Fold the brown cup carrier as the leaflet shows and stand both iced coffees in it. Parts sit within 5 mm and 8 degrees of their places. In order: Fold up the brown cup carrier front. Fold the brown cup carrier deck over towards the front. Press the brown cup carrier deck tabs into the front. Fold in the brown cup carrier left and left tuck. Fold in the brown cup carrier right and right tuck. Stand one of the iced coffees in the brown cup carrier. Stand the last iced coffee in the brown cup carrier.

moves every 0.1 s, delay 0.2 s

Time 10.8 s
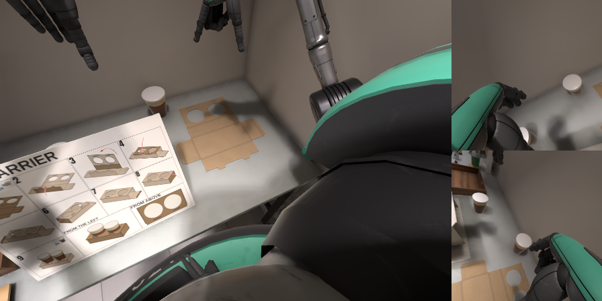C555 R503560377493598480406500535072t515488623i515606624m506544575r490540567l479539560e565569330 L443546341500600500559500419091t515512623i519394624m504418622r487411622l472403606e409536260 E464554

Li498500500m502516470l505537455
Ll501510466
Lm500501494l500500486
Li500501500m500500496r500500495l500499494
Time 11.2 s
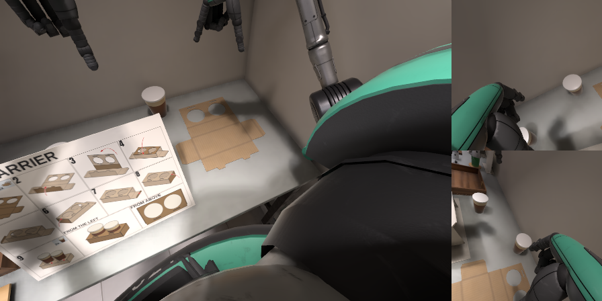C555 R503560377493598480406500535072t515488623i515606624m506544575r490540566l479539560e565569330 L443546341500600500559500419072t515512623i515395624m506456579r490460571l479462566e409536260 E464554

R500508499500497500500t500501500i500499500e507500498 L509508497500505500500t500494502i500506502m500500497e496499496
R499521498500494500500t500513503i500487503m500500498r500501499l500500499e516499496 L523522491500512500500t500489501i500511501e493504492
R499531498500491500500t500502501i500498501m500499500r500501500l501500500e517501494 L534533487500518500500t500489501i500515498e493514492
R498533498500490500500t500503501i500496501m500500501 L538536486500520500500t500490499i500511495e497521493
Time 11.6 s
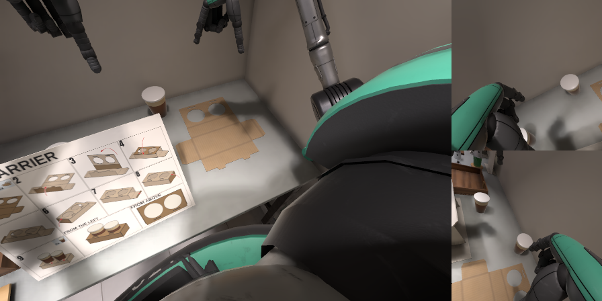C555 R503564377494598480405500531066t515491624i515601625m506544574r490540566l479539560e568568329 L447549339500600501552500415063t515506625i515401626m506456575r490460566l479461560e408537259 E464554

R498533498500490500500i500501500m500500501 L537536487500520500500t500491495i500510488e499522494
R498533498500490500500 L536535487500519500500t500489489i501511485
R498533498500489500500t500501500 L537536486500519499500t501488484i500504493
R498532498500489500500 L538535486500520499500t499495491i500503495
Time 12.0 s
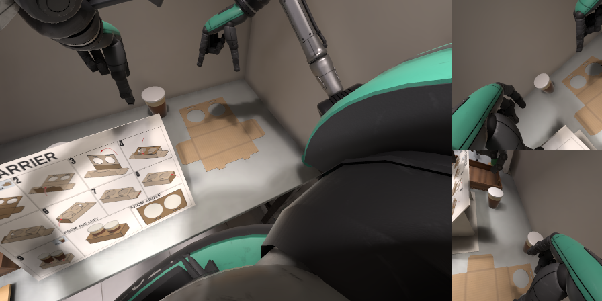C555 R502578376497598479401500517062t515494625i515598626m506544575r490541566l479539560e570571326 L462564334500600501527501404039t516492620i516420613m506456575r490460566l479461560e407545257 E464554

R498533498500490500500 L537535486499520500500t500496493i500501497
R498533498500490500500 L537535487500519500500t499498500i500503499m500500499l500500499
R498533498500490500500 L537535487500519499500t500491499i501508499m500500497r500500498l500500498
R498532499501490500500 L537535487500520499500t500499500i500501500m500501500r500499500l501500500
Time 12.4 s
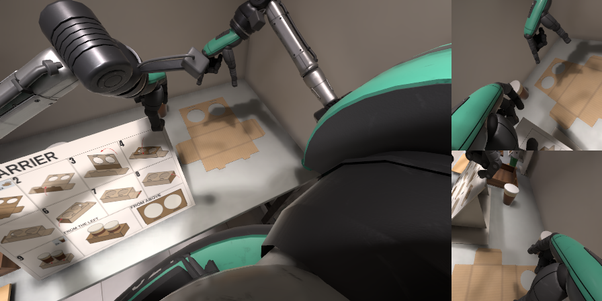C555 R502591375500598479400500502062t515495625i515599626m506544575r490541566l479539560e569574324 L477579328500600500500500400030t516484608i516423608m506456574r490460566l479461560e409553255 E464554

R498532498501490500500 L537535487500520500500t501493496i501505497m500500499r500499498l501500499e507514500
R498532498500490500500 L537535486500519500500t501504498i500496499m500500502r500500501l500500501e509513501
R498533498500490500500 L537535486500519499500t500504499e511514501
R498532499500490500500 L537535487500519499500m500500501e512514502
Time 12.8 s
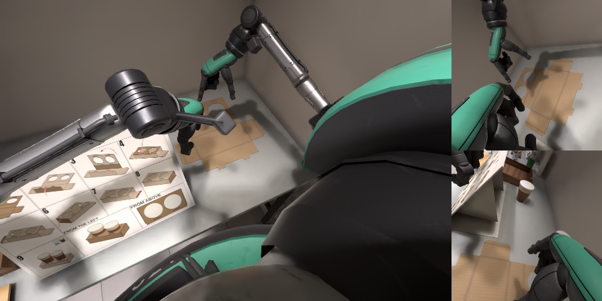C555 R501605374503598479401500488062t515495625i515599626m506544575r490541566l479539560e567576323 L492593323500600500473500404022t516479606i517427607m506457573r490460565l479461559e413559255 E464554

R498533498501490500500 L537536487500520499500
R499532498501490500500 L537536487500520500500
R499532498501490500500 L537537487500519500500
R498532498500490500500 L537537487500519500500
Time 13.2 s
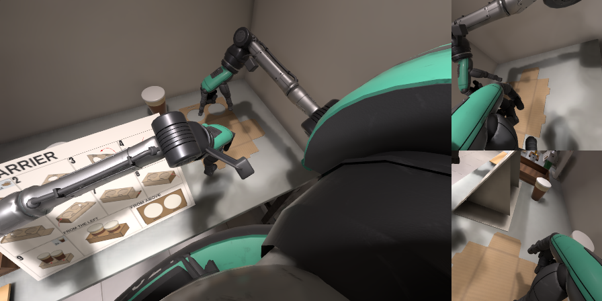C555 R501618374505598480403500474062t515495625i515599626m506544575r490541566l479539560e563578323 L507607317500600500447500415029t516484607i516423607m506457574r490460566l479461559e419565257 E464554

R498532499500491500500 L536538487500519499500
R499532499500493500500 L535538487500519499500
R499532500501495500500 L529542489500515499500
R499532500501496500500 L520545493500510499500e520519495
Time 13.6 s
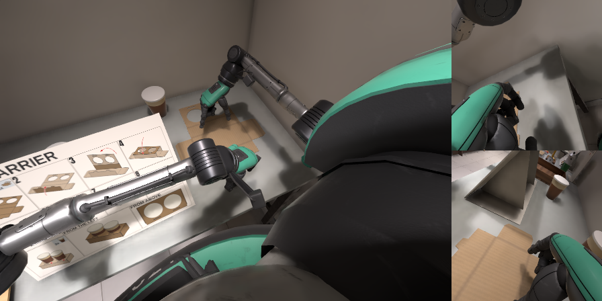C555 R500631373508598480408500462062t515495625i515599626m506544575r490541566l479539560e558579324 L522623311500600500426500432029t516484607i516423607m506457574r490460566l479461559e427570259 E464554

R500525500501497499500 L510537497500505499500e515520490
L503519499e508513492
R500502499 L500504500501500500500
R500500499500500500500
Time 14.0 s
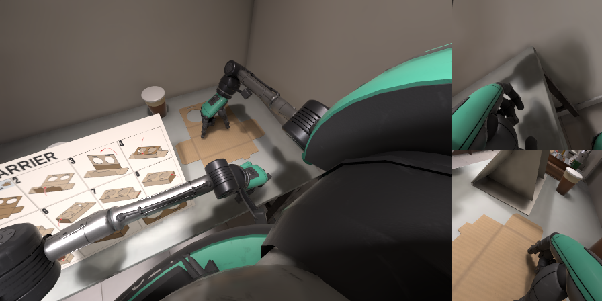C555 R500641373509598481409500458062t515495625i515599626m506544575r490541566l479539560e553579324 L528637309500600499420500440029t516484607i516423607m506457574r490460566l479461559e434577257 E464554

hold
hold
R500499500
Re496504497
R500499500e491507494
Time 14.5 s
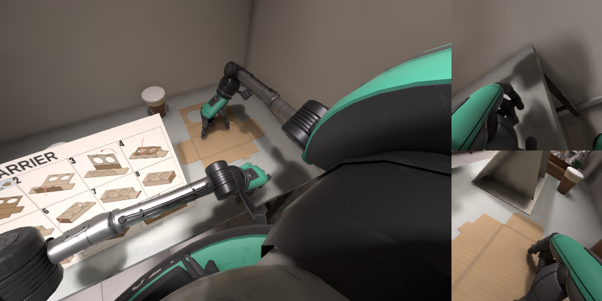C555 R500642373509598481409500458062t515495625i515599626m506544575r490541566l479539560e553579324 L528637309500600500420500440029t516484607i516423607m506457574r490460566l479461559e433577256 E464554

R499499500e488509493
Re487507493
hold
hold
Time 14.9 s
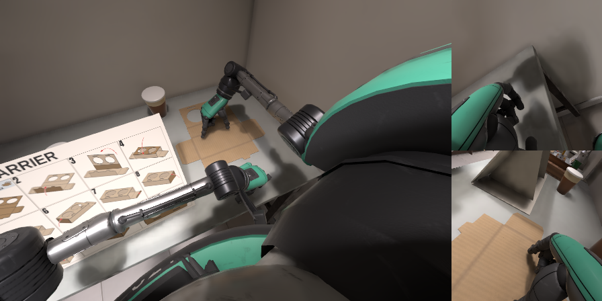C555 R500641373509598481409500458062t515495625i515599626m506544575r490541566l479539560e550581322 L528637309500600500420500440029t516484607i516423607m506457574r490460566l479461559e433577256 E464554

R500500500
hold
hold
R500505499
R501510499
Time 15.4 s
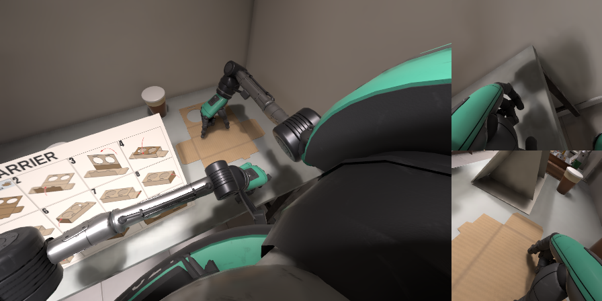C555 R500641373509598481409500458062t515495625i515599626m506544575r490541566l479539560e548582321 L528637309500600500420500440029t516484607i516423607m506457574r490460566l479461559e433577256 E464554

R501512499
R500510500
Rt500501500
Rt499511502i499492502m500500498r500500498l500500498
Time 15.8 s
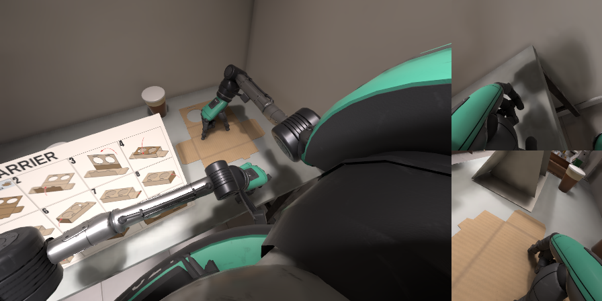C555 R500645373509598481409500458063t516494625i516599626m506544575r490541566l479539560e547582322 L528637310500600500420500440029t516484607i516423607m506457574r490460566l479461559e433577257 E464554

R501506500500500500500t500520502i500483502m500500497r500500497l500500497
Rt500524502i500479502m500500497
Ri500481502m500500497r500500497l501500497
R503507495t499512501i500489501m500500497r500500497
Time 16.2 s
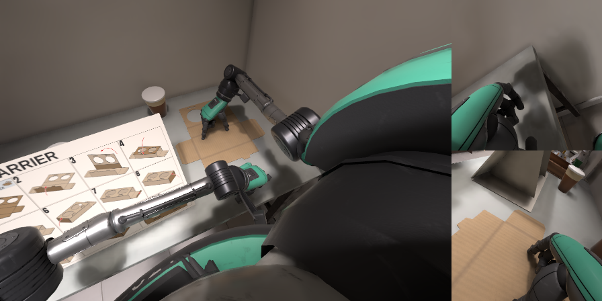C555 R499644373508598482409500458053t517501626i516593627m506544572r490541564l479539557e547582322 L528637310500600500420500440029t516484607i516423607m506457574r490460566l479461559e433577257 E464554

R506507490499498499500t498504500i499496500m500500497l501501498
R510506483499496499500t499499500i500501500m500500497r500500497l500500498
R512507477499495499500t502496500i501504500m500500497l500500498
R513507472499495500500t503494499i501505499m500500497r499501498l500501498
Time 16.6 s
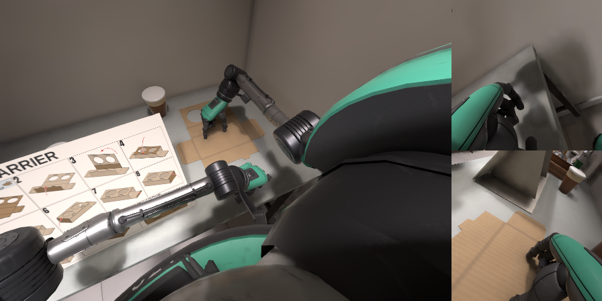C555 R500644372509598482410500457045t512506626i514588627m506544568r491540561l480540555e549583321 L528637310500600500420500440029t516484607i516423607m506457574r490460566l479461559e434577257 E464554

R515506470498494500500t503495499i501504499m500500499l500501500
R516506469498493499500t503500500i501500500r499501500
R516506470498493499500t503500500i501500500m500500501r500501501l500500501
R515506471498494499500i501500500m500500502r500500502l500500501
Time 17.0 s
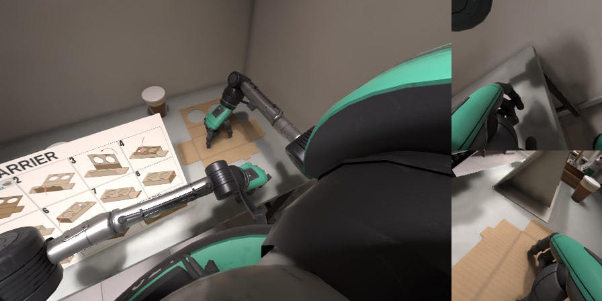C555 R506644360510598484414500449057t512498625i514596626m506544566r490541559l479540553e558589312 L528637310500600500420500440029t516484607i516423607m506457574r490460566l479461559e433577257 E464554

R514506472499494499500t503500500i501500500m500500503l500500502e515509480
R513505474499495499500t503500501i501500500m500500503r500500502
R511505478498496500500m500500503r500500502l501499502
R508505484498497499500i502499501l501499502
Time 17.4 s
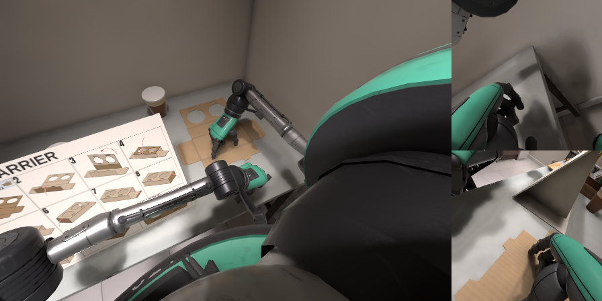C555 R511644350511598485418501442061t512495624i514598625m506544569r490541561l478540555e565592305 L528637310500600500420500440029t516484607i516423607m506457574r490460566l479461559e433577257 E464554

R505505491499498499500m500500502r500499502
Rt503506501i501497501m500500501
Rt503510501i501492501m500500499r500500499l500501499
Rt503518502i501484502m500500497r500500497l500501498
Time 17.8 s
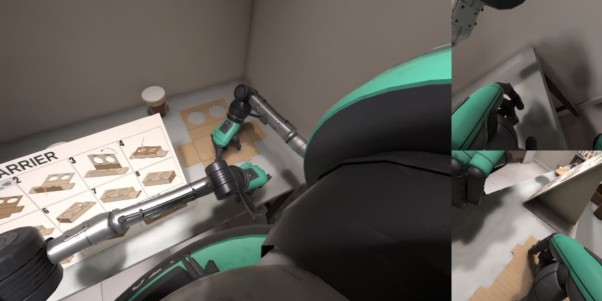C555 R512644347512598485420500440062t512494624i514598626m506544571r490541563l479539557e567593303 L528637310500600500420500440029t516484607i516423607m506457574r490460566l479461559e433577257 E464554

R502503499t503530501i502473502l500500498
R500494505502501501500t504544497i503460498m500500497r500500497l500501498
R496485514505502503500i503465497m500500497r500501497l501501498
R491483524510503506500t500478499i499521498m500500503r500500502l500500502
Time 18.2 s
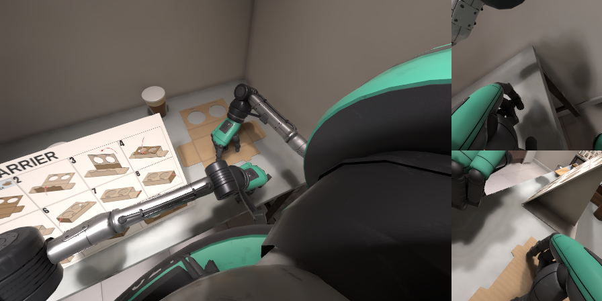C555 R512643347512598485420500440024t515520626i516574628m506544568r490540560l478540555e567593303 L528637310500600500420500440029t516484607i516423607m506457574r490460566l479461559e433577257 E464554

R488488530513504508500i498535500
R489495528512504508500
R494498516m500500504r500500502l500500502
Rr500500502
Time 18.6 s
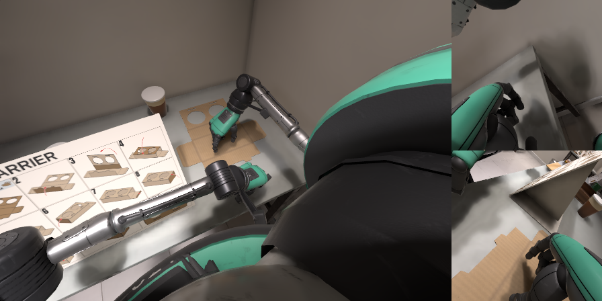C555 R508639358502600500417502444052t515501625i515593626m506544571r490540562l478540556e567592305 L528637309500600500420500440029t516484607i516423607m506457574r490460566l479461559e433577256 E464554

R500500500501500500500r500500502l500500502
Rm500500501r500500502
Rr500500502
R499499502501500501500l501499501
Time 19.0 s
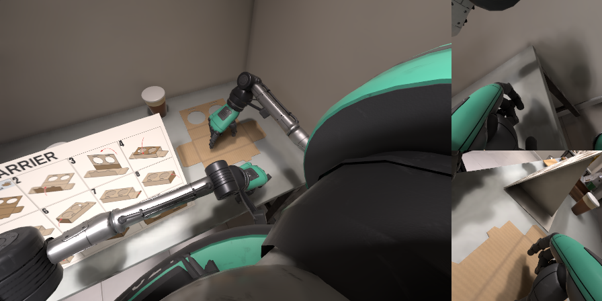C555 R508638360501600502417502445057t515498624i515595625m506543574r490540565l478540558e566592305 L528637309500600500420500440029t516484607i516423607m506457574r490460566l479461559e433577256 E464554

R495499512505502503500
R492499522509504506500
R490499528511504507500
R490499529512504508500
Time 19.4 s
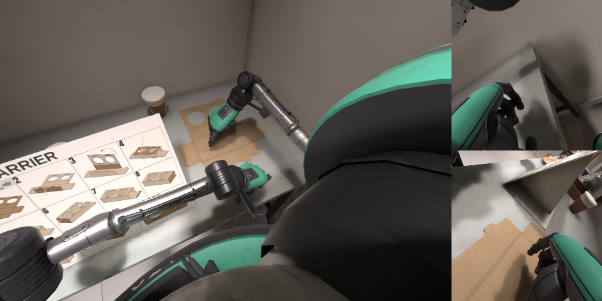C555 R506638365497600509415502447057t515498624i515595625m506543574r490540566l479539559e566592305 L528637309500600500420500440029t516484607i516423607m506457574r490460566l479461559e433577256 E464554

R488498531513504509500
R487499532514505509500
R485499535515505509500
R485502536515505508500
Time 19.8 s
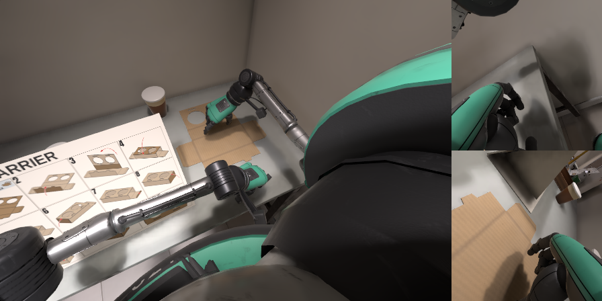C555 R501638378487596526412501453057t515498624i515595625m506543574r490540566l479539559e563592306 L528637309500600500420500440029t516484607i516423607m506457574r490460566l479461559e433577256 E464554

R484507539512504506500
R485512536507502504500
R489509523504501502500
hold
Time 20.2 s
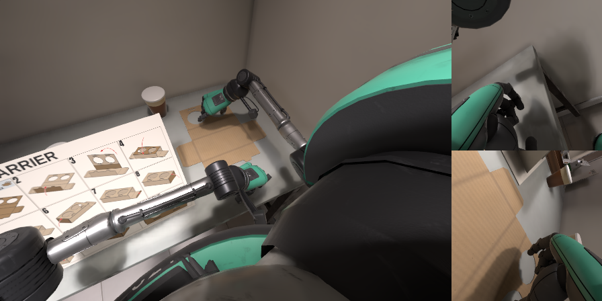C555 R495640393481589541410500457057t515498624i515595625m506543574r490540566l479539559e556590312 L528637310500600500420500440029t516484607i516423607m506457574r490460566l479461559e433577257 E464554

R500500500501500500500
hold
hold
R501503500
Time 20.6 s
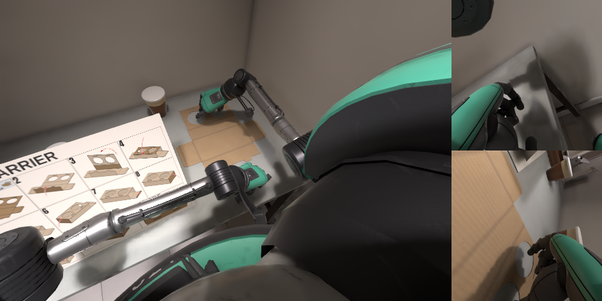C555 R493641396480588543409500458057t515498624i515595625m506543574r490540566l479539559e554589313 L528637310500600500420500440029t516484607i516423607m506457574r490460566l479461559e433577257 E464554

R502509500
R502511499
R501508498
R501504498
